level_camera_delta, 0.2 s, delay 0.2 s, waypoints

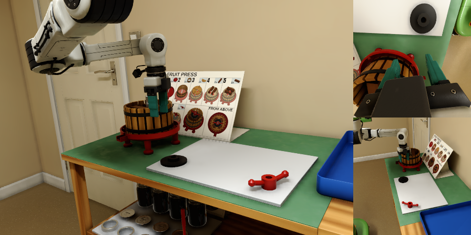R -76 220 1011, 0 100 0, -43 0 -90, 58. Base. Camera 391, -2 24 97, 100 7 0

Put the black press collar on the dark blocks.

R527579448499488500501 B500500500
